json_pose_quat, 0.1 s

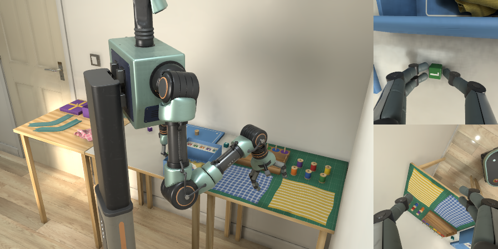R 434 -269 1049, 42 0 -91, -85 34 -40, 92, tips 0 -55 146, 12 54 147, -12 54 147. L 296 432 824, 15 12 -98, -77 -60 -19, 28, tips 0 23 146, 12 -22 147, -12 -23 146. Base. Camera -313 -1114 1819, 38 81 -44, 91 -42 0
{"right": {"position": [0.434, -0.269, 1.049], "rotation": [0.178, -0.562, 0.798, -0.124], "gripper": 0.092, "thumb": [0.000, -0.055, 0.146], "index": [0.012, 0.054, 0.147], "middle": [-0.012, 0.054, 0.147]}, "left": {"position": [0.296, 0.432, 0.824], "rotation": [0.085, -0.894, 0.437, -0.042], "gripper": 0.028, "thumb": [0.000, 0.023, 0.146], "index": [0.012, -0.022, 0.147], "middle": [-0.012, -0.023, 0.146]}, "base": [0.000, 0.000, 0.000]}

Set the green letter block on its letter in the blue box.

{"right": {"position": [0.434, -0.268, 1.049]}, "left": {"gripper": 0.018, "thumb": [0.000, 0.016, 0.146], "index": [0.012, -0.017, 0.147], "middle": [-0.012, -0.019, 0.146]}}
